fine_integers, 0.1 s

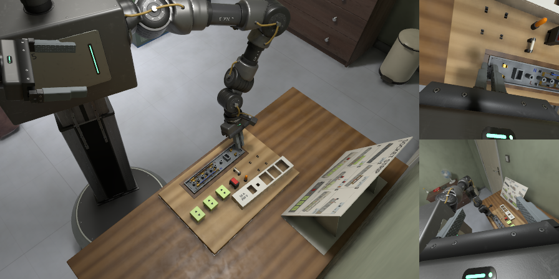R 310 23 692, 7 95 -29, 99 -10 -8, 110. L 248 505 58, 36 10 -93, 29 -96 0, 10. Camera 862 21 1157, -51 29 -81, 45 89 3
30993,2290,69193,-15280,-13059,-10460,11000,24843,50491,5810,-30027,-4398,-5792,986

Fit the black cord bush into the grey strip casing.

31033,2271,69186,-15280,-13053,-10457,11000,24856,50519,5466,-30020,-4409,-5792,38
